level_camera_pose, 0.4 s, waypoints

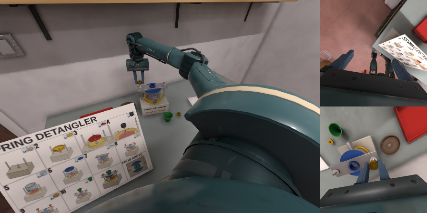R -115 347 606, -1 100 -1, -99 -1 -13, 25. L -482 162 9, 0 100 0, 63 0 78, 110. Base. Head -51 41. Camera 552, 0 66 75, 100 0 0
R471587401499600499401499487025 L379540252500600500563500578110 B500500500 E500500

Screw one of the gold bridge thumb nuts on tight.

R471588401499600500401499487020 E501500
